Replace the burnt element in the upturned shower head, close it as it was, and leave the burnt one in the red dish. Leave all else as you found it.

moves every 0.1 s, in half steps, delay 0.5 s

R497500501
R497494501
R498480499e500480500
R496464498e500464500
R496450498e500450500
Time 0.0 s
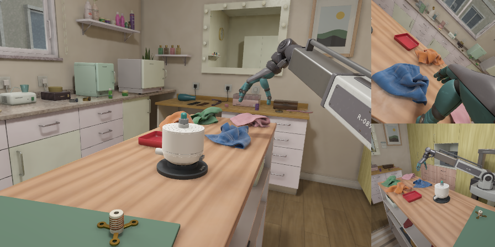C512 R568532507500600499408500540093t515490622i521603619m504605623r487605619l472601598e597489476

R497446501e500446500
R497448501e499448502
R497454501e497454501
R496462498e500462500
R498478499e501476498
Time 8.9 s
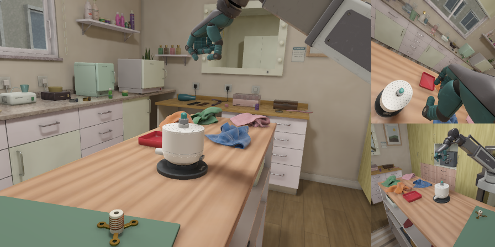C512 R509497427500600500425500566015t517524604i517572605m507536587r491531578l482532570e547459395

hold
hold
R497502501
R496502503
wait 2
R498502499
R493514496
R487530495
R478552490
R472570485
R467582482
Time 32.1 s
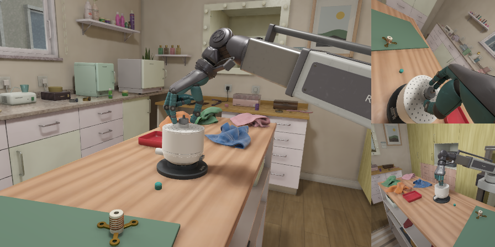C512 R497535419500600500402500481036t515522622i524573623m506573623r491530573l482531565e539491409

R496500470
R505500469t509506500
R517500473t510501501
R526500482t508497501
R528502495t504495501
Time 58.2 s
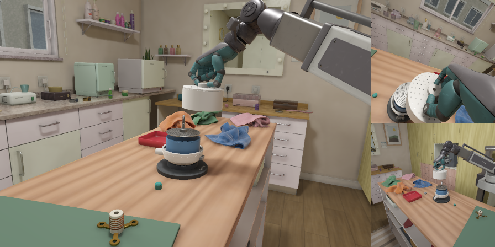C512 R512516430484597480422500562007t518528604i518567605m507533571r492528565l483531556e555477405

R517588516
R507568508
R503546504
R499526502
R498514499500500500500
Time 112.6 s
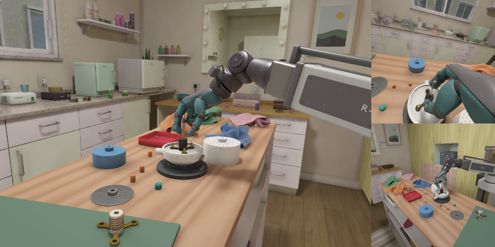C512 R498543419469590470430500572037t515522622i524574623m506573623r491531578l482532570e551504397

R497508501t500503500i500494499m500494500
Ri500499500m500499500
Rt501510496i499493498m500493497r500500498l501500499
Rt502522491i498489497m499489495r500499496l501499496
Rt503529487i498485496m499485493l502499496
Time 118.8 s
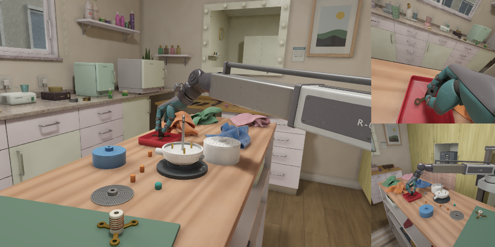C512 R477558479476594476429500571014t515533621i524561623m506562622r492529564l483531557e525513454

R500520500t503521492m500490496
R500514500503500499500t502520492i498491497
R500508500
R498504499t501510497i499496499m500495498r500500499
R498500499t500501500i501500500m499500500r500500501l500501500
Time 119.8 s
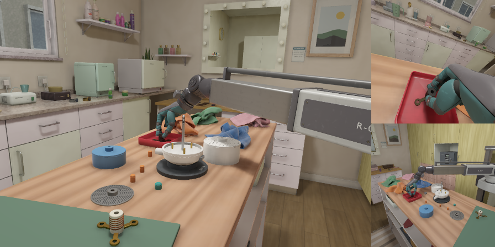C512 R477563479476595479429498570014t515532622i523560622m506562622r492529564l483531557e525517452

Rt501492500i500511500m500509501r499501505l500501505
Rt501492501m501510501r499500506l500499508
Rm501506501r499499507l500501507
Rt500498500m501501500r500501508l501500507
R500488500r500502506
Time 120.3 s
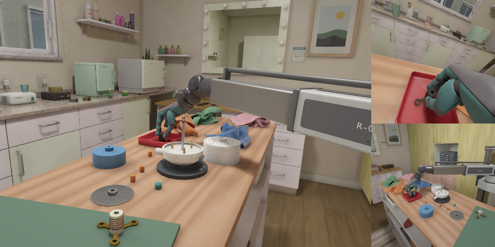C512 R477563479476595479429498570019t514529622i523562623m505564622r492529564l482531556e525517452

R500470500r500502505l500500505
R499452486500504500500
R497440460499508502500l500501502
R495444429499514502500r500501501l500501502
R497460405499520502500
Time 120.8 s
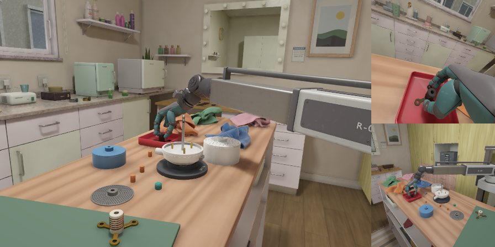C512 R477563479476595479429498570037t515521622i523573623m506574623r492529573l482531564e525517452

R494474392498524504500
R494484388498524504500l500501501
R493488387498522504500
R494490385496522503500
R494492385496524503500
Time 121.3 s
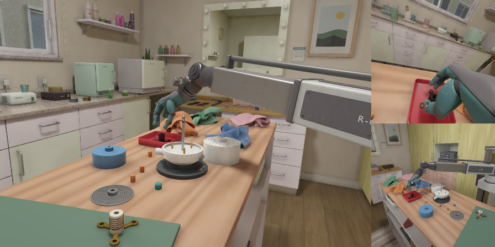C512 R476551472475595480433498574036t515522622i523573623m507573623r492531578l482531569e525507443

R494494388498524504500
R494494388498524504500
R493496387496524503500
R493498387497524501500
R493500387497524501500
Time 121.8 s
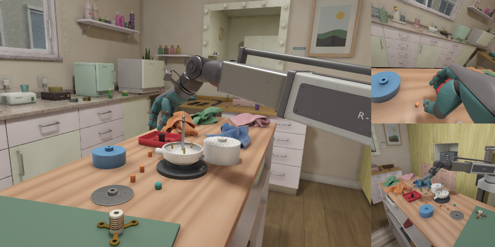C512 R475546443468594485450497587036t515522622i523573623m507573623r492532579l482532570e525504410

R494502388498524504500
R493502387498524504500
R493504387496522503500
R493504387496522503500
R493506387496524503500
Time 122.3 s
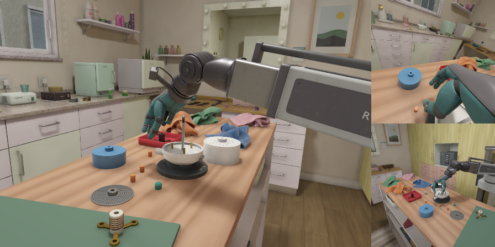C512 R474544414463593492471497596036t515522622i523573623m507573623r492532579l482532570e525504378

R493508387496524503500
R492512389496524503500
R492514389496524503500
R492520393496522503500
R492526400496520503500
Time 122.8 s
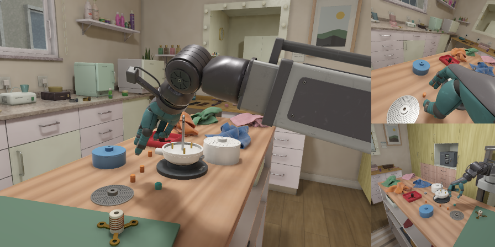C512 R473545384459591499492497600036t515522622i523573623m507573623r492532579l482532570e522505349

R494530422496516500500
R495532454496510498500
R496530482
R497520496
R499510502
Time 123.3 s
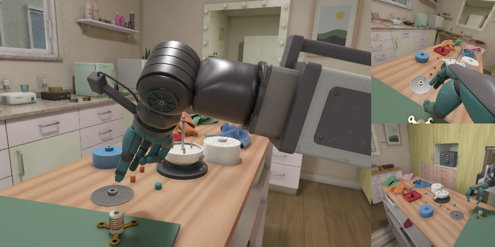C512 R472547355457590508514498599036t515522622i523573623m507573623r492532579l482532570e517508322

R500504504
hold
hold
hold
hold
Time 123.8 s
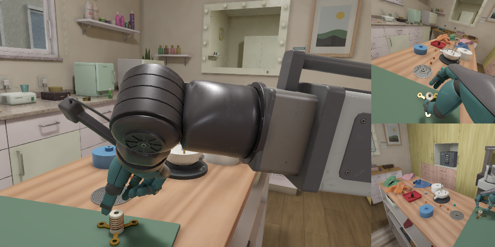C512 R471554343457590510522499598036t515522622i523573623m507573623r492532579l482532570e514513312

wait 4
R499514506
R500528509t500501500m500498500
R501532507t500505500i501496500m500494500
R500526504t500508500i501493500m500491500
R498518504t500510500i500490500m500490500
R499512502t500509501i500491500m500495500
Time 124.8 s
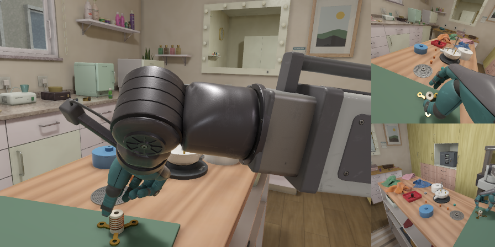C512 R471555343458590510522500598036t515522622i523573623m507573623r492532579l482532570e514513312

R499506502t500503500i500496500m500496500
Rt500499500i499500500m500498500
Rt500505497i499498499m499495498r500499498l500500499
Rt501511496i499494499m499493497r500499496l501499496
Rt501515495i499493498m499492496
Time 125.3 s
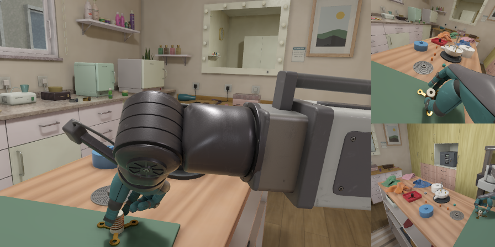C512 R471561344458590510522500598022t515528622i524567623m507565623r492532579l482532570e515518313

Rr500499496l502499496
R501498503m500492497r500499496l502500496
R501482507t501514495r500499496l501500496
R503462515r500499496l501499496
R512444536r500499496l500499496
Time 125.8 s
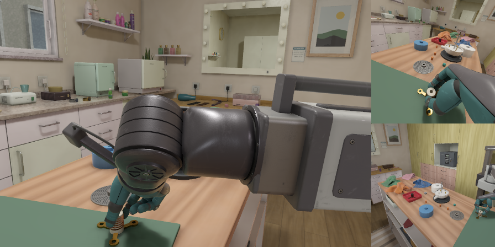C512 R471562344458590510522500598017t515531621i523562623m506562623r492531577l482532569e515519313

R521434559499500497500r500499496l500499496
R527432576r500499496
R530434584499500497500r500499496l500500498
R531436590499502497500t500513496r500500496l500501498
R530440591500502496500
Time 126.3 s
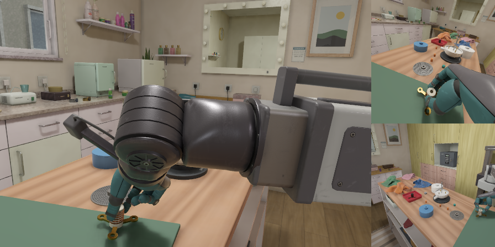C512 R471558345458590510522500598015t516531621i523562622m506562623r492530572l484531562e515516314

R532442592
R532444592502500496500r500500497
R532448592500500496500
R531450594500500496500
R533450595500500496500
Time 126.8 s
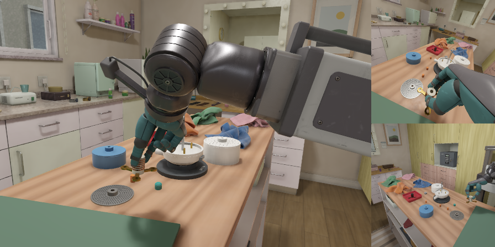C512 R478541364460591508522501598015t516532621i523562622m506562623r492528566l483530558e520502329

R535452596
R534456598502502496500
R534462598500502496500
R532478592
R529496581500500496500
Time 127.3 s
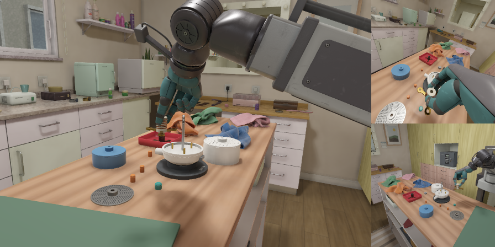C512 R487527388463593508522501598015t516531621i523562622m506562623r492529564l483531556e525489348

R516518550
R505530521
R499528502
R498516499
hold
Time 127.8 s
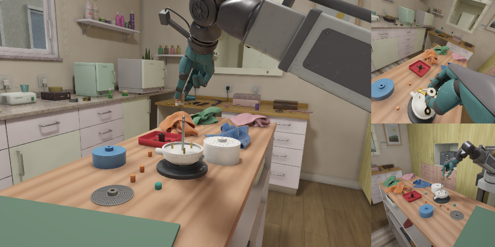C512 R496516412466594507522501598015t516531621i523562622m506562623r492529564l483531556e530480369

hold
R499500502t499514495
hold
hold
hold
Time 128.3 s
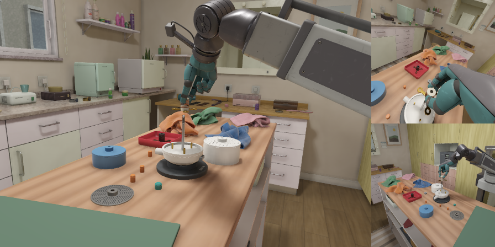C512 R498521419468594507522500598015t516531621i523562622m506562623r492529564l483531556e531484374

hold
hold
R497502501
R497506501501496503500
R497508501
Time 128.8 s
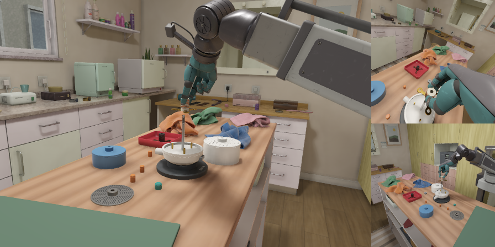C512 R498521419468594507522500598015t514532621i523562622m506562623r492529564l483531556e531484374

R497508501499496502500
R497510501500496500500
R499514502
R499518502
R499516502
R499514502
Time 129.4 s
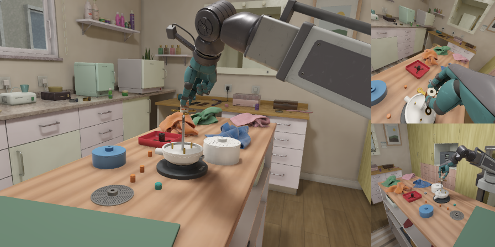C512 R498523419466594507520500598015t514532621i523562622m506562623r492529564l483531556e532485374

R499514502
hold
hold
R496508503
hold
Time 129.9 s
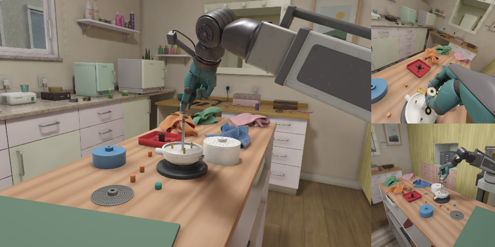C512 R498526419466594507519500598015t515532621i523562622m506562623r492529564l483531556e532488374

R496512503t501516495i499493499m499489496l501500501
R497528501t502525489i499488497m499485493
R497548501t502526488i498487496m499484492
R496566503t502527488i498486496m499484493
R496574503
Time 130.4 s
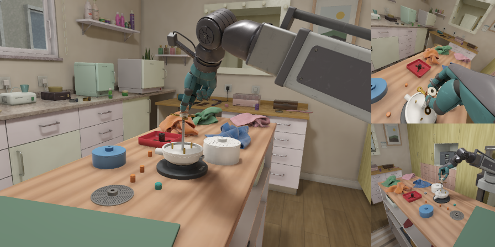C512 R498526419466594507519500598015t515532621i523562622m506562623r492529564l483531556e533488374

R496570503
R497558501
R497542501m501487494
R497528501
R496518503
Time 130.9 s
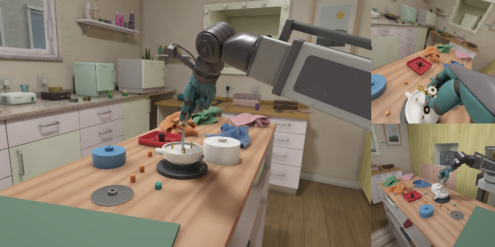C512 R498534419466594507518499598013t517532621i523561622m505560622r492529564l483531556e533494374

Rt499527488i498487496m499487495
hold
Rt499525489i498489497m499488495
hold
Rt499527488i497488496m500487494
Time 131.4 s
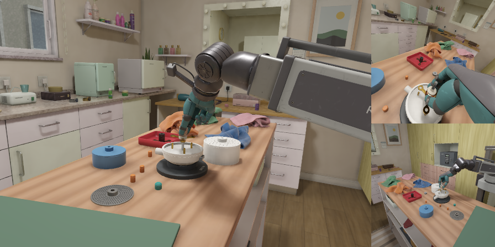C512 R498543419466594507519499598013t517532621i524561623m507560622r492529564l483531556e533502374

Rt499525489i497488497m500488495
Rt498522491i498490497m500490496
Rt499526488i498488496m499487494
R497512501500498500500t499525489i498489497m499488495
R497512501500496500500t499522491i498491498m499490496
R496512503498496499500t499525489i497489497m499488495
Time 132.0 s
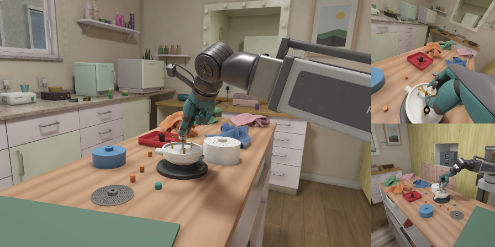C512 R498543419466594507519500598013t516532621i524560622m506560622r492529564l483531556e533502374

R496512503498496499500i497487496m499487494
R496512503499494502500t499524490i498489497m499488495
R497512501499494502500t499523490m500489495
R497512501498496499500t499525490m500488495
R496512503498496499500
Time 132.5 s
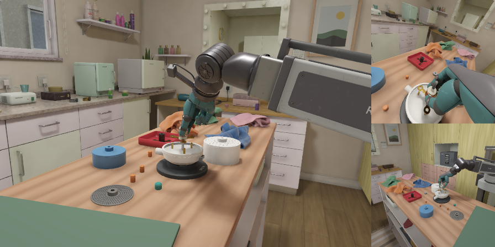C512 R498543419466594507517499599014t516532621i524561623m506560622r492529564l483531556e533503374

R496512503500494500500
R497512501500494500500t499523490i498490497m499489495
R497512501t499522491m499490496
R496512503498496499500t499521491i498491497
R496512503500494500500t500525489i498488497m500488495
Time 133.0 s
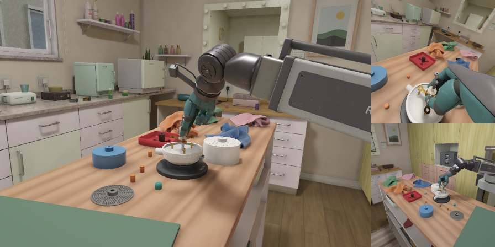C512 R498543419466594505513500599014t515532621i524561623m506560622r492529564l483531556e535503374

R497514501500494500500t500527487m500487494
R497520501i497487496
R496526503t500527488
R496530503
R497532501
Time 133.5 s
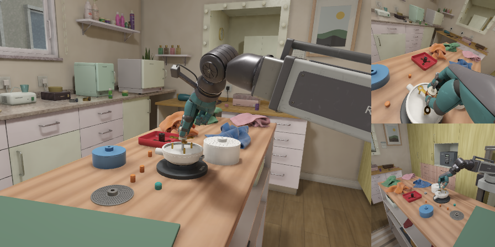C512 R498544419465594503509500600013t515532621i524560622m506560622r492529564l483531556e536503375

R497528501
R497524501
hold
Rt504528488m499486494
hold
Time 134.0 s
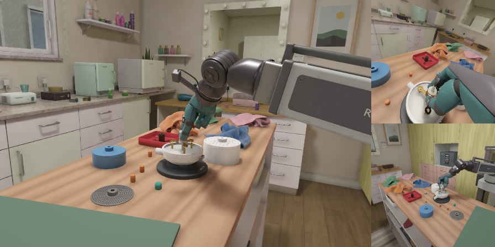C512 R498546419465594503506500600013t515532621i523560622m506560622r492529564l483531556e536505375

hold
R497520501
R497528501
R496530503
R496528503t501528488
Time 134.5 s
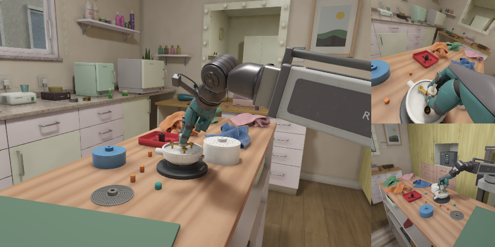C512 R498548419465594503507500600013t516532621i523560622m506560622r492529564l483531556e536507375

R497524501
R497522501
hold
hold
hold
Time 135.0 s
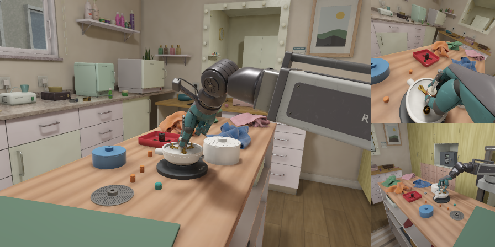C512 R498551419465594503506500600013t517532621i523560622m506559621r492529564l483531556e537509375

R497508501498500499500t501515495i499493498m500493497r500500499
R497502501t499500500i500499500m500499500r500500501l500500501
Rt500499500i500501500m500501500r499500500l499500500
Rr500500499l500500499
Rt500500499i500501500m500501500r500500499l501500500
R497502501i500501500m500501500l501500500
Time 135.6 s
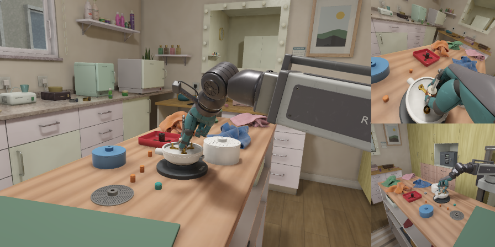C512 R498552419465594503506499600013t517532621i523561622m506559621r492529564l483531556e537510375

Rt500495500i500505500m500505500r500500501l500500501
R497502501t499491500i500511499m500511500r499501506l500500506
Rt499492501i500510500m501513501l500500510
Rt499496501i500506500m501508501l500500506
Rt498498501r500502507l500501508
R498502499r500502507l500501506
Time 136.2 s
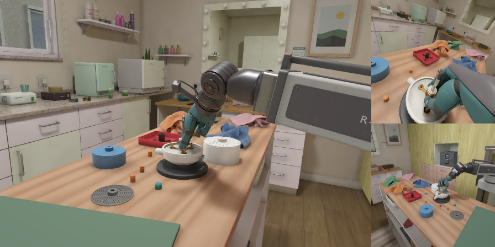C512 R498552419465594502506500600018t517529621i523563623m506561622r492528564l483531556e537510375

Rl500501506
Rt497498500
Rl500501502
hold
R499494502
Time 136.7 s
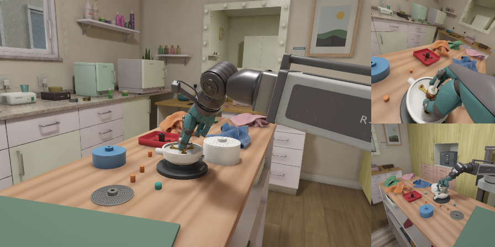C512 R497552419465594502506500600036t517522622i523573623m507574623r492530572l482531564e537510375

R500476500t496497500
R500452500l500500501
R499430502t500500501
R499420502t502501500
R499420502
R499436502
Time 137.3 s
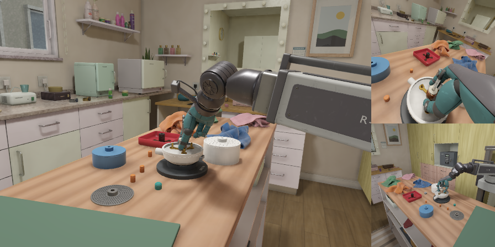C512 R497552419465594502506500600036t516522622i523573623m507574623r492532578l482532570e536509375

R499456502
R499474502
R497484501
hold
hold
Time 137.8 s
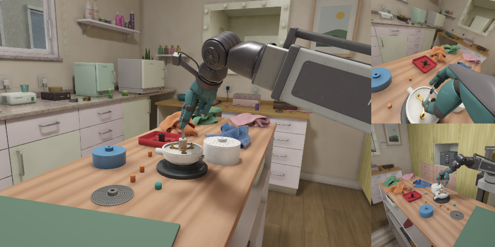C512 R498535418465594502506500600037t514521622i523573623m507574623r492532578l482532570e536495375

hold
R499500502t500499500i500502500m500499500
Rt500493501i499509500m499491497
Rt500482502i496520499m498479488
Rt500473501i494525497m499468473
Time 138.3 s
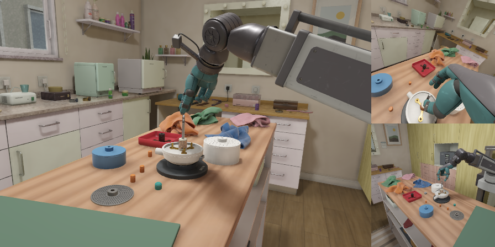C512 R497527418465594502506500600037t515522622i523573623m507574623r492532578l482532570e536489375

Rt500475499i494521495m500474472
Rm501484477
Ri498505498
Rm501497494
hold
R496494500501498498500
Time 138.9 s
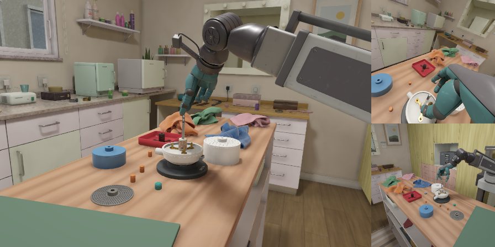C512 R497527419465594502506500600051t515506624i520591622m505553611r492532578l482532570e536489376

R493480496501496498500
R482482488501488494500t500504500i499497501
R467500478503476490500t500507500i499494502
R454522471505468487500t500510500i499491503
R449538468506466485500t500511499i500492502
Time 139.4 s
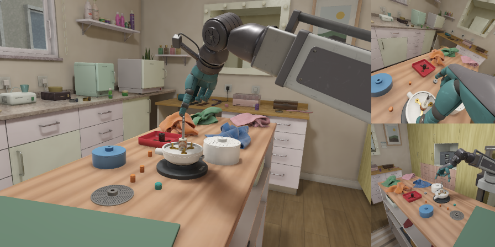C512 R497527419465594502506500600065t515490622i516603619m506537588r492532578l482532570e536489376

R447546467504464484500t500510496i500492501
R448552465504464484500t500511489i500491494
R448556465504464484500t500510486i500490488
R450558466506464485500t501510488i501489484
R450562466506464485500t502509492i502490488
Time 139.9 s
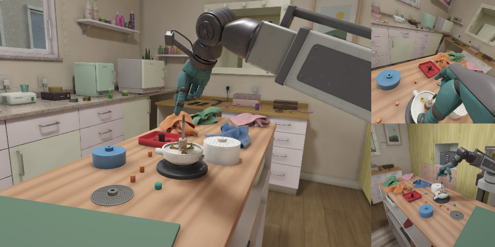C512 R492527414472596500491498600055t515497622i515598620m506537587r492532578l482532570e532488374

R450568466503464486500t502510495i502490494
R450572466503466486500t501510497i501490498
R455576469505468487500t500505499i500496499m500499498r500499499l500500499
R466572475503474490500t499500500i500499500m500500499l500501500
R480556487501486494500t500501500i500498500
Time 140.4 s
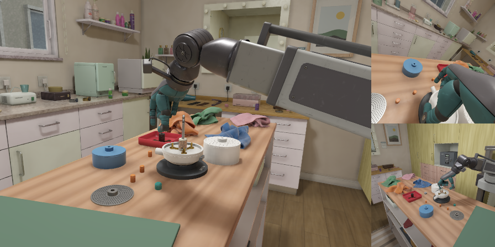C512 R479540405487599498459497591031t515514609i515582611m506537587r492532578l482532570e522497370

R493538496t500503499i501495499l501500500
R497520501500498500500t501510497i502488496m500498496r500499496l501499497
R499510502t500501500i500499500m500500501r500501500l500500501
hold
Rt500496501
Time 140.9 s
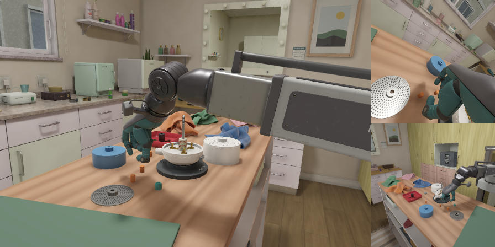C512 R468559396499600500435500576014t517525604i517572605m506536586r492531578l482532570e512511367

hold
hold
Rl501500500
hold
hold
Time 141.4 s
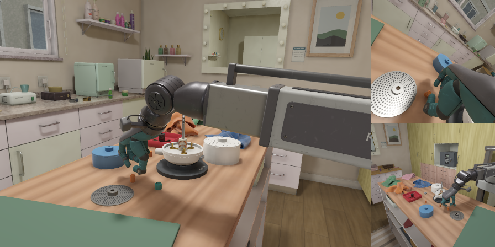C512 R467565395501600500433500574008t517529603i518567604m507536586r492531577l482532570e511515367

R502514501
R501528503t500501500i500499500
R501530503t500505500i500496500
R499526502
R499518502i500496500
R499510502t500502500i501495499
Ri501495499
Rt500502500i501495499
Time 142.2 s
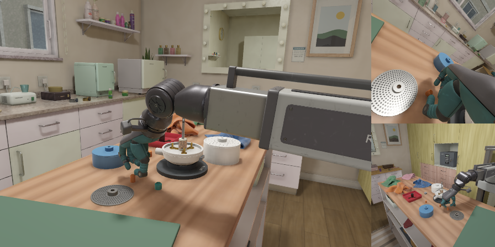C512 R467567395500600500433500574011t517527604i517569605m506536587r492532578l482532570e511518367

Rt500503500i500495499
Rt500503500i500496499
Rt500501500i500499500
Rt500501499i500498499m500500499r500499499l500500499
Rt501504497i501496497m500498496r500499496l501499497
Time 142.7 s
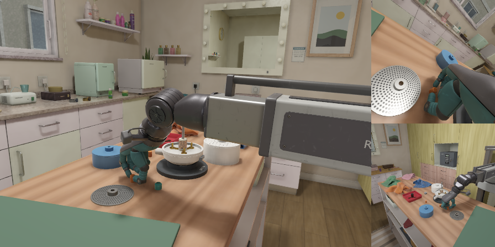C512 R467571396500600500433500574002t517532604i519562604m506536587r492532578l482532570e511521367

Rt501505497i501494496l502499496
R499498502t501504498i501495497m500498496r500499496
R501482503i501495498m500498496r500499496l502500496
R504460505m500498496r500499496l501499496
R517434514i501496498m500499496r500499496l501499496
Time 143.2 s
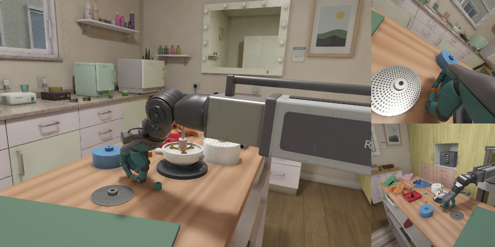C512 R467571396500600500433500574000t517534604i519559604m506536587r492532578l482532570e511521367

R531416523t499502499m500499496r500499496l501499496
R543408534t499501499m500499496r500499496l501500498
R551412541r500499496l500501499
R559418550500498500500m500500498r499500497
R565424553m500501499l500501501
